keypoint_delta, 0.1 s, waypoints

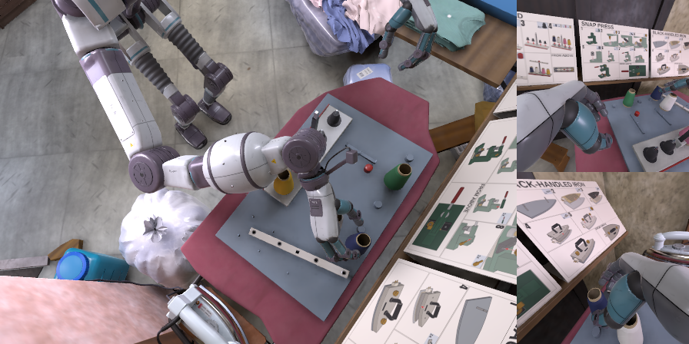R 167 826 129, 64 73 -23, -34 0 -94, 57, tips 21 19 153, 34 97 155, 9 97 155. L 304 753 585, -38 80 -46, -77 0 64, 39, tips 21 -28 153, 34 -88 154, 9 -87 154. Base. Camera 1736, -7 94 34, 100 8 0

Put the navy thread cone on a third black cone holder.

R517521493503500505500500497t500499500i499501500m500500500 L499500500497500501505500496t500501500i500499500 B500500500
